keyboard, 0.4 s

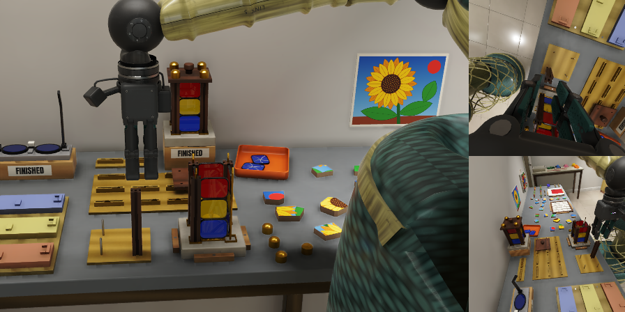R -137 448 991, 1 100 0, -14 0 99, 30. Base. Camera 1426, 1 40 92, 100 -3 0

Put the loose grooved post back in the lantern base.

> a9 f22 s2
